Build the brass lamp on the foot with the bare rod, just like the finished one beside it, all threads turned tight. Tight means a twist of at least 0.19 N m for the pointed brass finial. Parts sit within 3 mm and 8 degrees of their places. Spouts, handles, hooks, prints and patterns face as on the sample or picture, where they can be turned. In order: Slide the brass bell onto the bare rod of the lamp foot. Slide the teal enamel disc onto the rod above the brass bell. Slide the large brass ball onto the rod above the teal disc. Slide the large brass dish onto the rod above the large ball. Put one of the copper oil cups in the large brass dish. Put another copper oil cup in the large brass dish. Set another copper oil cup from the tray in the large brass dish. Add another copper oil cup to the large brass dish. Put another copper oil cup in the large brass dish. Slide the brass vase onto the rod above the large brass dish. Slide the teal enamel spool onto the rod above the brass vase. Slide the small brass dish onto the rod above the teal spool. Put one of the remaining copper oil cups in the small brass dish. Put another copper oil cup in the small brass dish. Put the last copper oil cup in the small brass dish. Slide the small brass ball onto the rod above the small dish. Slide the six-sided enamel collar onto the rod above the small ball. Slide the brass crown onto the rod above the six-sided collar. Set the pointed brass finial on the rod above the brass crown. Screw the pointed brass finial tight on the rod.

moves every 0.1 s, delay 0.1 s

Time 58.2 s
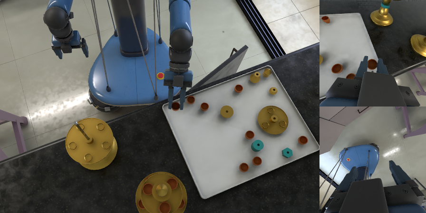C569 R409768410500600500400500491094e403727487 L508748345494564424400500508029e513735466

L461476471500517500500
L461477471500517500500
L461477470500516500500
L461477470500516501500
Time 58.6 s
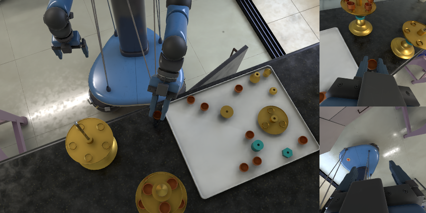C569 R409768409500600500400500491094e403727487 L492737333476565428405500532029e512734447

L461478471500516501500
L460480471500515500500
L459481471500515500500
L459483472500515500500
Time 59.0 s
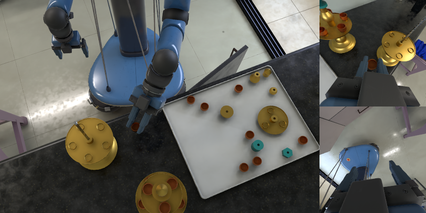C569 R409768409500600500400500491094e403727487 L474728319459565436416500554029e508729426

L458485473500515500500
L456489474500514500500
L455493475500514500500
L459500478499512501500
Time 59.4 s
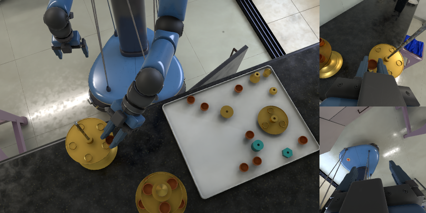C569 R409768409500600500400500491094e403727487 L456722306446565447430500571029e502719408

L467507482499509501500
L478512488500506500500
L488513494500503500500
L496511498
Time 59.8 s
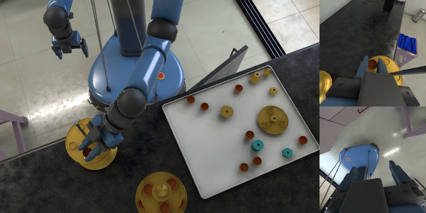C569 R409768409500600500400500491094e403727487 L441724298438565455441500581029e497710398

hold
hold
hold
hold
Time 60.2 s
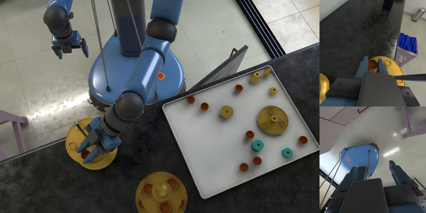C569 R409768409500600500400500491094e403727487 L440726298438564456442500581029e497710398

L500504500
L500507501
L500506501
L500504500
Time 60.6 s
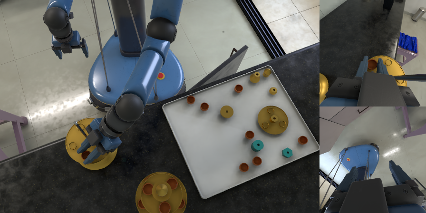C569 R409768409500600500400500491094e403727487 L440728298438564456442500581029e497710399

L500504500
L500504500
L500504500
hold
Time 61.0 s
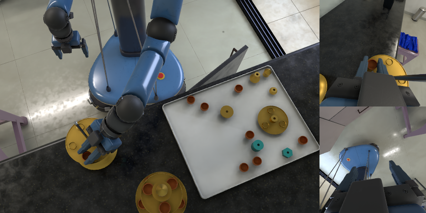C569 R409768409500600500400500491094e403727487 L440730298438564456442500581029e497710399

hold
L501501501500500499512
hold
hold
hold
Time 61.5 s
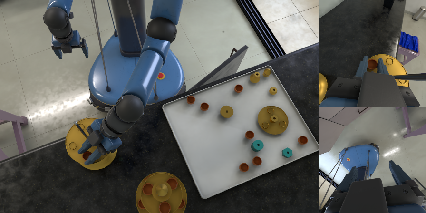C569 R409768409500600500400500491094e403727487 L440731298438565456442500581037e497711399

L499498500
L500491500
L503484501
L515479504500498500500
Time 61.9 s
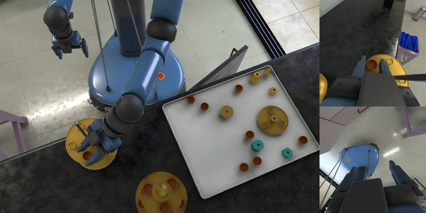C569 R409768409500600500400500491094e403727487 L440730298438565456442500581041e497710399

L528479509501495500500
L539484516501492499500
L544491523501488498500
L545498526502486498500
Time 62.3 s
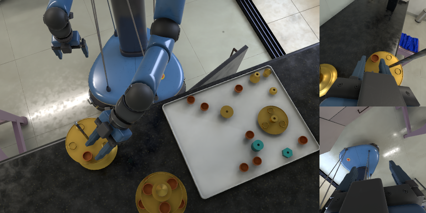C569 R409768409500600500400500491094e403727487 L451721302442565452436500577041e501714402

L544503528502486499500
L543507529502485499500
L542511530502485498500
L542513530502485498500
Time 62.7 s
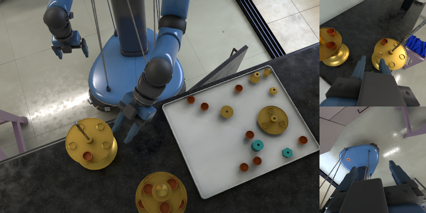C569 R409768409500600500400500491094e403727487 L470722314455568442421500561041e507724416

L542515530502485499500
L541517530503484499500
L540519530503484498500
L540521530503484498500
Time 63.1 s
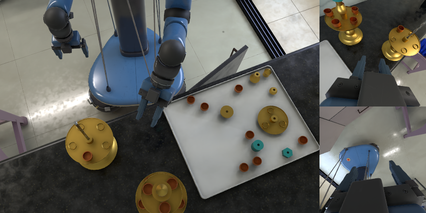C569 R409768409500600500400500491094e403727487 L488728328470571436409500542041e511731432

L540523529503484499500
L539524529502484499500
L538525529502484499500
L537525528503484500500
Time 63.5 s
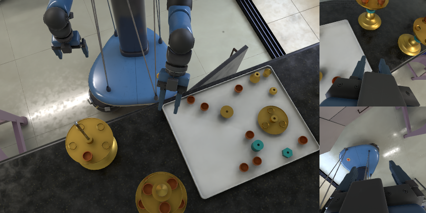C569 R409768409500600500400500491094e403727487 L505738341487573433402500519041e513735449

L535526527503484500500
L530524522502487499500
L524520518502490499500
L516515512501494500500
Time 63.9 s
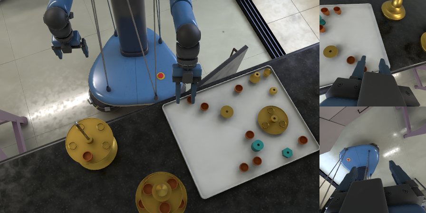C569 R409768409500600500400500491094e403727487 L520749353502576435400500496041e513735465

L510510507
L505506503
L502502501
hold
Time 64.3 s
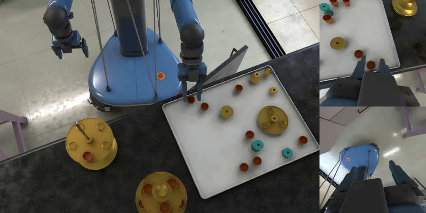C569 R409768409500600500400500491094e403727487 L525753357506576436400500491041e512735469

hold
L500504500
L500508500
L500512501
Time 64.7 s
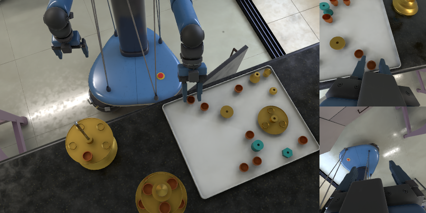C569 R409768409500600500400500491094e403727487 L525755357506576436400500491041e512735470

L500513501
L500509500
L500504500
hold
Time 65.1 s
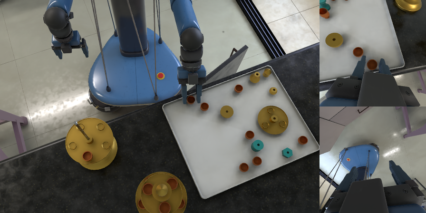C569 R409768409500600500400500491094e403727487 L525759357506576436400500491041e512735471

L500500500
hold
hold
L500500500500499500483
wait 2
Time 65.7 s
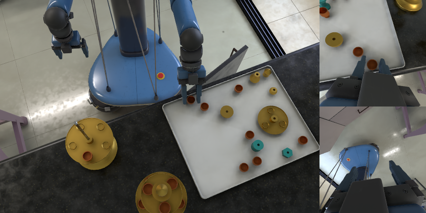C569 R409768409500600500400500491094e403727487 L525760357506576436400500490041e512734472

hold
hold
hold
L500495500500500500494
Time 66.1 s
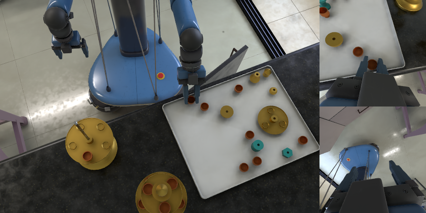C569 R409768409500600500400500491094e403727487 L525760357506576436400500490029e512734472

L500488499
L497481494
L491475485
L482473477
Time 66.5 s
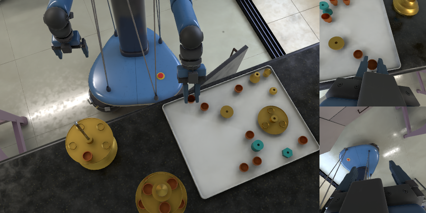C569 R409768410500600500400500491094e403727487 L524754355506576436400500490029e512735469

L472476471
L464479472
L459480476
L456481480
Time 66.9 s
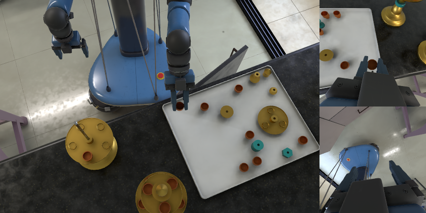C569 R409768409500600500400500491094e403727487 L511743343507576436401500490029e513735454

L454481484
L453481487
L453481489
L453481490
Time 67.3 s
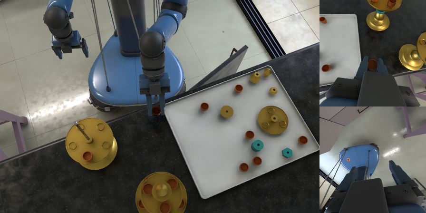C569 R409768409500600500400500491094e403727487 L491735336507576436401500490029e508733440

L452481491
L452481492
L452482493
L452482493
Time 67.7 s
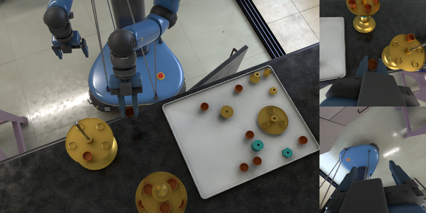C569 R409768409500600500400500491094e403727487 L470727332507576436401500490029e498729429

L452483493
L451484492
L452486491
L452488487
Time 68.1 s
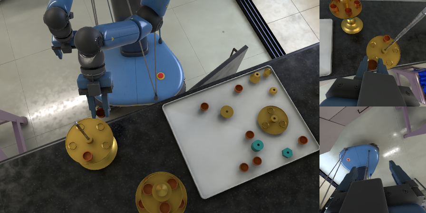C569 R409768409500600500400500491094e403727487 L449720328507576436401500490029e485721420

L452491483
L458499477
L469508470
L483515467500501501500
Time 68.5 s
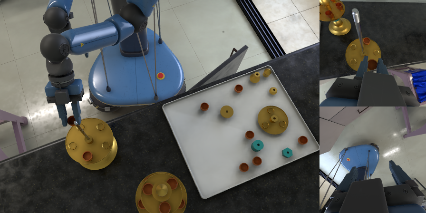C569 R409768409500600500400500491094e403727487 L429718319507576436401501490029e473710412

L495518469
L503518476
L505513485
L505508492
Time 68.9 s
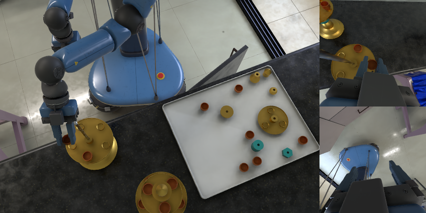C569 R409768409500600500400500491094e403727487 L427725307506577436400500490029e470704405

L503504497
hold
hold
hold
L501503500
